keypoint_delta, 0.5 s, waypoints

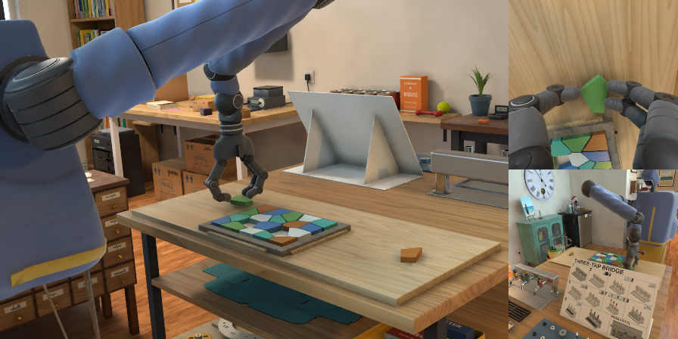R -74 466 1665, 2 100 1, 90 -2 44, 39, tips 0 -31 159, 15 30 160, -15 30 160. Camera 1341, -1 23 97, 100 6 0

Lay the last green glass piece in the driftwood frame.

R524468427510501513489501488t500507497i500494498m500494498
